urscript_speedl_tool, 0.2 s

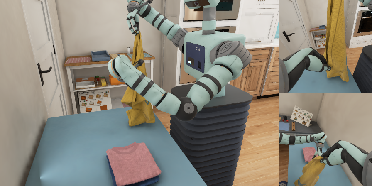R -12 80 938, 30 93 -20, -55 0 -83, 0, tips 11 35 105, 18 41 105, 4 43 106. L -29 315 836, 51 80 32, 54 -1 -84, 0, tips 11 -35 105, 18 -42 105, 3 -42 105. Base. Camera 588, -1 39 92, 100 2 0

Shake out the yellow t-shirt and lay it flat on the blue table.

speedl(in_tool([-0.056, -0.024, -0.028, -0.08, 0.00, 0.22]), a=5) # right
rq_move(255) # right
set_thumb([0.000, 0.000, 0.000]) # right
set_index([0.000, 0.000, 0.000]) # right
set_middle([0.000, 0.000, 0.000]) # right
speedl(in_tool([-0.002, 0.008, -0.083, 0.25, -0.25, -0.36]), a=5) # left
rq_move(255) # left
set_thumb([0.000, 0.000, 0.000]) # left
set_index([0.000, 0.000, 0.000]) # left
set_middle([0.000, 0.000, 0.000]) # left
set_base([0.000, 0.000, 0.00])
